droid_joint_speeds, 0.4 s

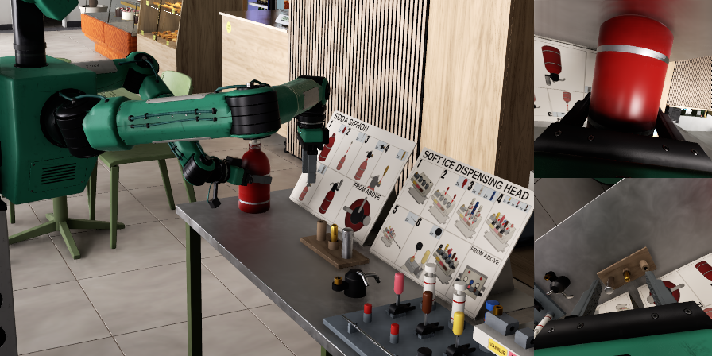R joints 110 58 -110 96 -80 86 -114, 602 -381 1014, 0 1 -100, 50 87 0, 72. L joints 92 4 -127 94 12 -82 126, 696 -30 902, 96 3 -26, -3 100 1, 89. Torso joints 620. Base. Camera -663 -1928 1624, 57 77 -30, 81 -59 1

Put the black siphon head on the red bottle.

[-0.09, 0.39, -0.01, -0.08, -0.15, -0.03, -0.04, 0.30, 0.00, 0.00, 0.00, 0.00, 0.00, 0.00, 0.00, 0.28, 0.000, 0.000, 0.000, 0.000]
